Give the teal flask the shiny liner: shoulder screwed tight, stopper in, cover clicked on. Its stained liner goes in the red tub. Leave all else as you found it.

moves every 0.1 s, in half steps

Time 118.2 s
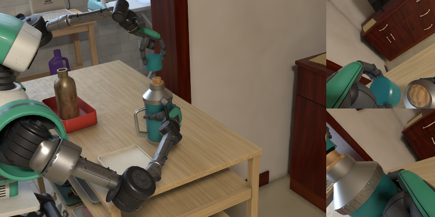C526 R490682622438520576577499564096t516490623i521606624m504601627r488601622l472599605e475675490 L487636636501600500418501443053t515486624i524419625m506419625r490457556l478458551e384605640

L514496408
L509512437e521486486
L505522465e511494493
L501516486
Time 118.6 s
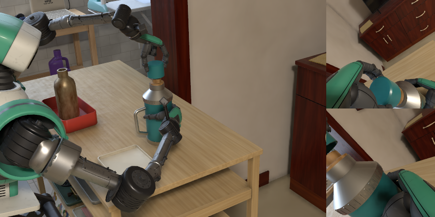C526 R490682622438520576577499564096t516490623i521606624m504601627r488601622l472599605e475674490 L489639623500600500417501444053t515486624i524419625m506419625r490457556l478458551e388603637

hold
L500500500
hold
L502502500498500502500
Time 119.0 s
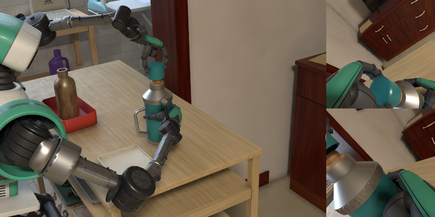C526 R490682622438520576577499564096t516490623i521606624m504601627r488601622l472599605e475674490 L489639623501600500417500444053t515486624i524419625m506419625r490457556l478458551e388603637

L508518505493500511500
L515532509487500517500
L510530505491500513500
L502518500
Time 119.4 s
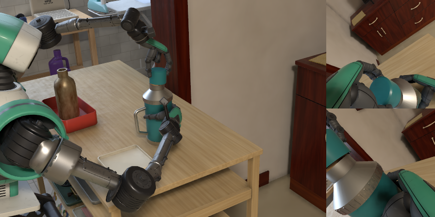C526 R490682622438520576577499564096t516490623i521606624m504601627r488601622l472599605e475675490 L491645624491599494418489444053t515486624i524419625m506419625r490457556l478458551e393605636

L492510495504500496500
L485506493505500492500
L487508493507500489500
L493510495509500487500
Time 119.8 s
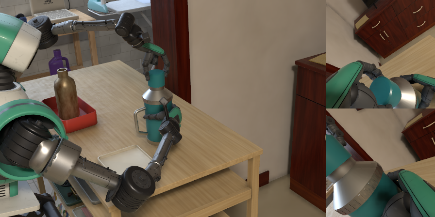C526 R489682622438520576577499564096t516490623i521606624m504601627r488601622l472599605e475675490 L489647623498600498418497443053t515486624i524419625m506419625r490457556l478458551e390606638

L498514498
L502514502502500498500
L502510502
hold
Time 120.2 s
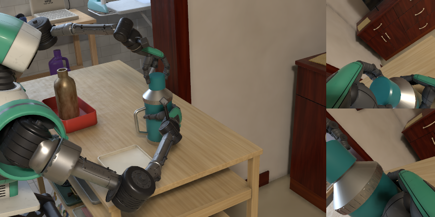C526 R490682622438520576577499564096t516490623i521606624m504601627r488601622l472599605e475675490 L489649623500600500417500444053t515486624i524419625m506419625r490457556l478458551e389607639

L500500500
hold
L500500500
L500508500
L500516500
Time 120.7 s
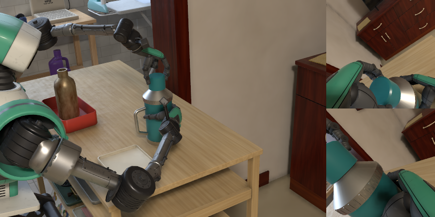C526 R490682622438520576577499564096t516490623i521606624m504601627r488601622l472599605e475674490 L489650623500600500418500443053t515486624i524419625m506419625r490457556l478458551e389607639

L500520500
L500526500
L500530502
L500534502e500506502
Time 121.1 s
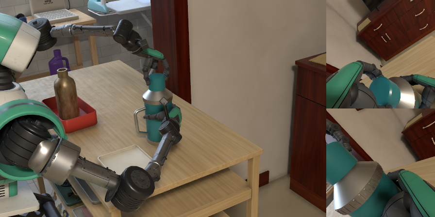C526 R490682622438520576577499564096t515490623i521606624m504601627r488601622l472599605e475675490 L489651623502600500418501443052t515487624i524420625m506420625r490457556l478458551e389608639

Le500500500
hold
L500520500
L500508500
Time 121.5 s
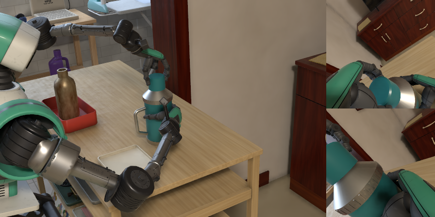C526 R490682622438520576577499564096t515490623i521606624m504601627r488601622l472599605e475675490 L489651623501600500418501443052t515487624i524420625m506420624r490457556l478458551e388607639

Ri500473505r499493501 L500500500
L500492500
hold
hold
hold
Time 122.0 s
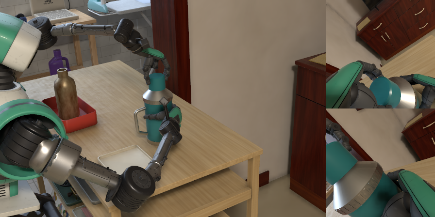C526 R490682622438520576577499564096t516490623i521606624m504601627r487601622l472599605e475674490 L489650624500600500418500443053t515487624i524420625m506420625r490457556l478458551e389607639

Lt501479497i499509499m500510498
Lt500501500i500501500m500501500
L500496498i500499500m500499500
L500498498500498500500t500501500i500498500m500498500
L498500498t500501500i500498500m500498500
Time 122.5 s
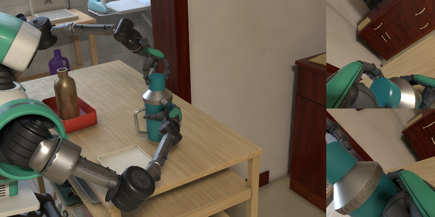C526 R490682622438520576577499564096t516490623i521606624m504601627r487601622l472599605e475674490 L490650623501600500418500443058t515490625i525417625m506417625r490457556l478458551e389607639

L498498500t500502500i500498500m500498500
L498486500500502500500t500508499i500493500m500492500r500502504l501502502
L500466500t500511499i499488500m500487500l500501503
L500444500t500509500m500489500r500502507l501502506
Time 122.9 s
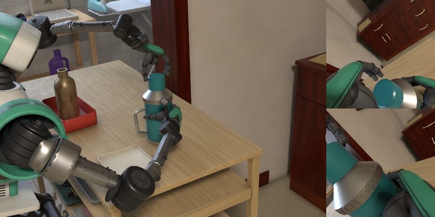C526 R490682622438520576577499564096t516490623i521606624m504601627r487601622l472599605e475674490 L490645624501600500418500443076t515499624i524408625m506407625r490459559l478459553e389606638

R500498500 L498428498i499496500m500496500r500500504l500500504
R501488506 L491416493r500500504l500500502e497468486
R501480514 L481416490l500500502e493462485
R501480530 L470426483t500499500r500500502
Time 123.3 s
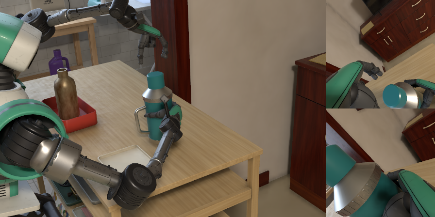C526 R490680625438520576577499564096t513490623i521606624m504602626r487602622l472599605e476673491 L487628622501600500418501443081t515502624i523406625m506405625r490459564l478460557e388599636

R500488544t500529502r501491502 L462440479r500500502
R503492558 L466458481l501500501
R503496562 L477472486r500501501
R502498550t502529502i499472505m501486500l499504498 L487486493r500501501
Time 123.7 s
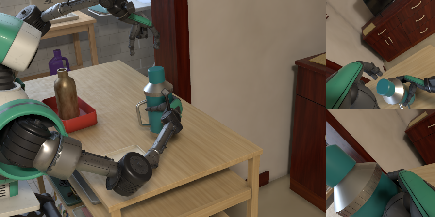C526 R491680637437520575577499564096t512490623i522606624m504602626r487602622l472600605e472672504 L481619619501600500418501443080t515501624i523406625m506405625r490459566l479460559e384596635

R503504534 Ll500501501
R502510518i499473505m500487500r500492501l499500500
R501514508t501522503i499480504m500490500r500494501l500499501
R500510502t500507501i500493502m500497500r500498500
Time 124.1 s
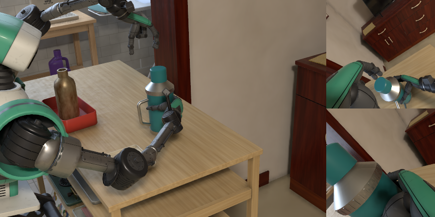C526 R492682640438519576577499564096t515489623i521606624m504602626r487601622l471601604e469672511 L481619618501600500418500443080t515501624i523406625m506405625r490460566l478461559e384596635

Rt497500500i501500500m500501500r500501500l500501499
Rt497499500i501501499m500501500r500502500l500502499
Rt497498500i500501500m500502500r500502500l500504498
Rt498500500i500501499m500502499r500503500
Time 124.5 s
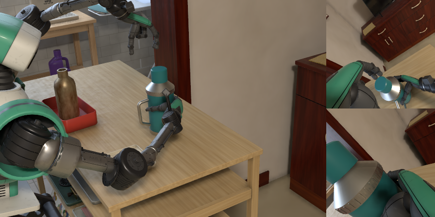C526 R491682640438520576577499564096t513484621i521610622m504604626r487604622l472603603e469672511 L481619618501600500418500443080t515501624i523406625m506405625r490460566l478461560e384596635

Rt499498499i500505497m500506497r500506498l500504497
Rt501491495i500508494m500512494r500509495l500508494
Rt502491494i500511491m500509495r500508495
Rt503494494i500509491r500506496l499508494
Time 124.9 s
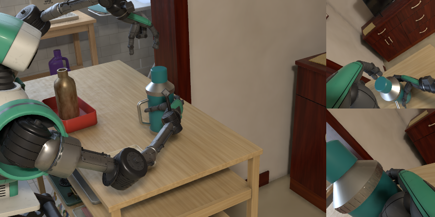C526 R491683641438520576577499564096t514475616i521620616m504615621r487613618l473608600e469672511 L481619619501600500418500443080t515501624i523406625m506405625r490460566l478461560e384596635

Rt502501499i500501498
R500496500t498504501i500496503l500504497
R507494491t499502500i500494505l500504497
R518494478t502501500i500495504
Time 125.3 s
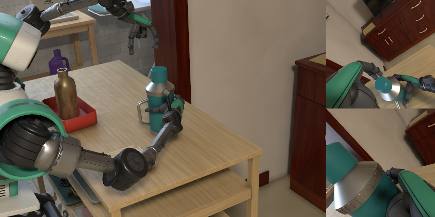C526 R492682640438520576577499564096t514477616i521617617m504615620r487615616l472612597e469672511 L481619619501600500418500443080t515501624i523406625m506405625r490460566l478461560e384596635

R533494463t501501501
R546490448t501502501
R553488437t502501500e524496452
R556484431t500501500
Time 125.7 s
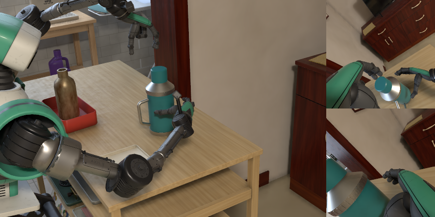C526 R502680628438520576577499563096t516479617i521615619m504615620r487615616l472613596e473672502 L481619619501600500418500443080t515501624i523406625m506405625r490460566l478461560e384596635

R556482433t499500500
R553484439t500499500
R542486452t500499500
R529490465
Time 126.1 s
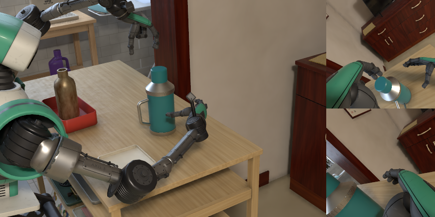C526 R512677615438520576577499563096t516479618i521615619m504615620r487615616l472613596e476671494 L481619619501600500418500443080t515501624i523406625m506405625r490460566l478461560e384596635

R514496481
R505498493
hold
hold
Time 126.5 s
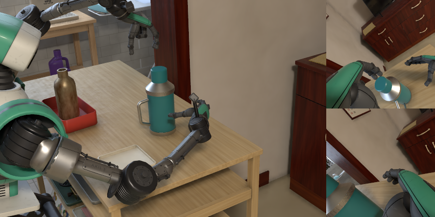C526 R514676614438520576577499564096t515479618i521615619m504615620r487615616l472613596e477671493 L481619619501600500418500443080t515501624i523406625m506405625r490460566l478461560e384596635

hold
hold
hold
hold
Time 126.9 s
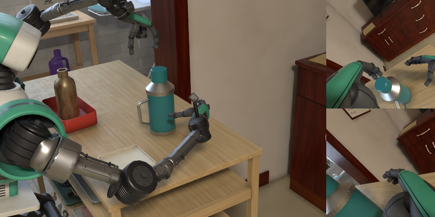C526 R514676614438520576577499564096t515479618i521615619m504615620r487615616l472613596e477671493 L481619619501600500418500443080t515501624i523406625m506405625r490460566l478461560e384596635

hold
hold
hold
hold
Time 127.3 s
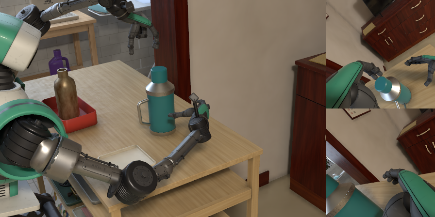C526 R514676614438520576577499564096t515479618i521615619m504615620r487615616l472613596e477671493 L481619619501600500418500443080t515501624i523406625m506405625r490460566l478461560e384596635

done
